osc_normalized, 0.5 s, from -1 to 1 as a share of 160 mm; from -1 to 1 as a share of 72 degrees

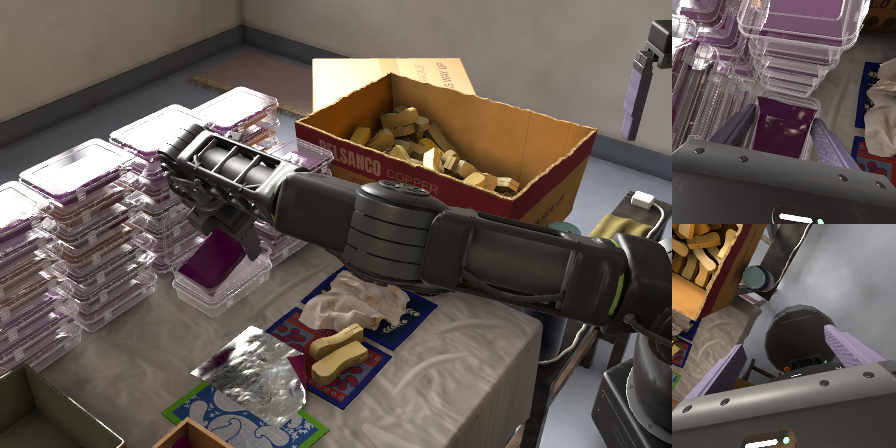R 387 57 334, 0 0 -100, 0 -100 0, 110. L 535 660 95, 48 -17 -86, -67 -71 -23, 77. Camera -467 648 816, 81 -12 -57, -14 -99 1

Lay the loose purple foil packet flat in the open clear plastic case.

[0.000, 0.000, 0.000, 0.000, 0.000, 0.000, -1.00, 0.000, 0.000, 0.000, 0.000, 0.000, 0.000, -0.68]
